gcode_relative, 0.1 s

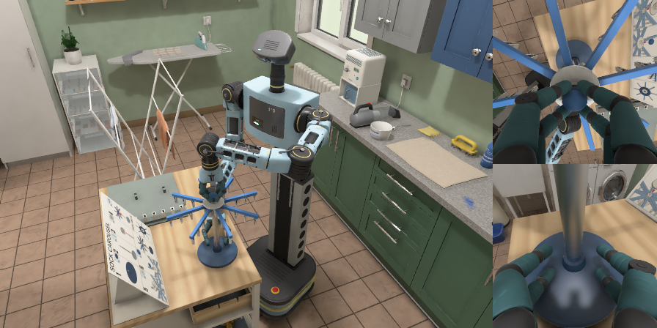R 503 76 44, 59 64 -49, 73 -68 0, 55, tips 19 -36 131, 19 36 131, -19 36 131, -19 -36 130. L 516 91 309, 0 0 -100, 79 -61 0, 6, tips 19 10 130, 19 -12 131, -19 -12 131, -19 12 131. Base. Camera 1160 881 1155, -59 -57 -57, -69 73 -1

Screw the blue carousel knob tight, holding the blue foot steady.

T1 G91 G1 X0.0 Y0.0 Z0.0 A0.0 B0.0 C0.0 S55.6
T2 G91 G1 X0.0 Y0.0 Z0.0 A0.0 B0.0 C0.0 S11.7
T2 M100 (thumb) 0.1 2.3 0.2
T2 M100 (index) 0.0 -2.4 0.3
T2 M100 (middle) 0.0 -2.3 0.2
T2 M100 (ring) 0.0 2.6 0.2
